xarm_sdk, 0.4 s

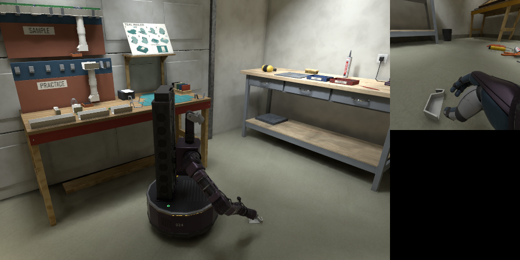R 484 -89 124, 12 63 -77, 98 -18 0, 31, tips 13 18 104, 20 61 105, 5 61 105, -8 34 55, -18 33 50. Base. Camera 150 -1543 1301, -4 93 -36, 100 4 1
arm.set_servo_cartesian([484.2, -88.7, 123.7, 179.7, -39.9, 80.0])
arm.set_gripper_position(323)
arm.move_thumb(12.6, 17.6, 104.4)
arm.move_index(20.4, 61.2, 105.5)
arm.move_middle(5.0, 60.6, 104.8)
arm.move_ring(-8.3, 34.3, 55.0)
arm.move_little(-17.6, 33.2, 49.7)
base.move(0.0, 0.0, 0.0)

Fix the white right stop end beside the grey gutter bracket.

arm.set_servo_cartesian([485.0, -77.9, 79.7, 180.0, -40.0, 79.7])
arm.move_thumb(12.7, 17.6, 104.5)
arm.move_middle(4.9, 60.7, 104.8)
arm.move_little(-17.5, 33.2, 49.2)
